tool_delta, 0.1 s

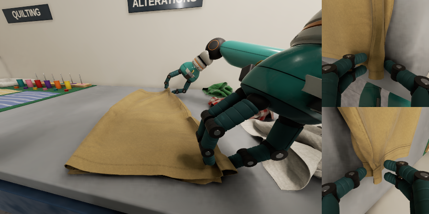R 49 120 516, -66 69 30, -71 -70 7, 28, tips 0 -23 145, 12 22 146, -12 22 147. L 92 129 120, -40 91 8, 91 41 -7, 27, tips 0 23 145, 12 -22 147, -12 -22 147. Base. Head -17 23. Camera 923, 0 39 92, 100 0 0

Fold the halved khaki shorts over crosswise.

R499494492500500500501t500501500i500500500m500500500 L499508495500500500501t500500500i500500500m500500500 B500500500
